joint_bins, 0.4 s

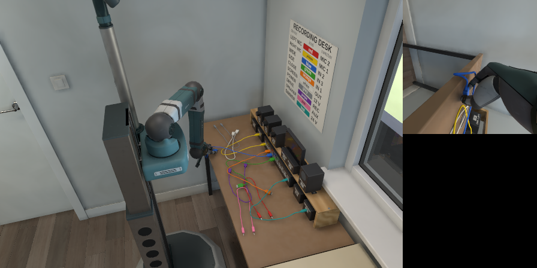R joints -57 88 106 -74 -64, 343 392 11, 76 18 -62, -23 97 0, 8, tips 15 31 123, 15 62 125, 7 44 66. Torso joints 772. Base. Camera 86 -1004 1219, 11 79 -60, 98 -20 -9

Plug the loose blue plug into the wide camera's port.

127 117 141 126 128 0 129 139 125 130 118 124 128 128 127 128 128 128 128
